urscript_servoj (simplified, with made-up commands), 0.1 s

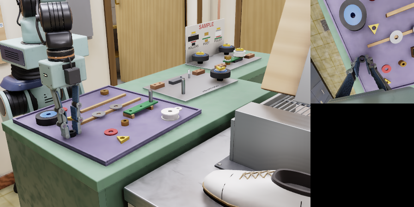R joints 19 48 -7 85 6 48 -27, 555 -224 31, 0 0 -100, 0 100 0, 21. Torso joints 428. Base. Camera 1318 -659 417, -67 65 -36, 71 71 -4
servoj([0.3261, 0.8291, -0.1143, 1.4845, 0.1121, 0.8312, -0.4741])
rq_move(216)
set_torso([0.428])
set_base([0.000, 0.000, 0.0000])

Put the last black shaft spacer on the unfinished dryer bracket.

servoj([0.3250, 0.8102, -0.1158, 1.4862, 0.1099, 0.8476, -0.4728])
rq_move(224)
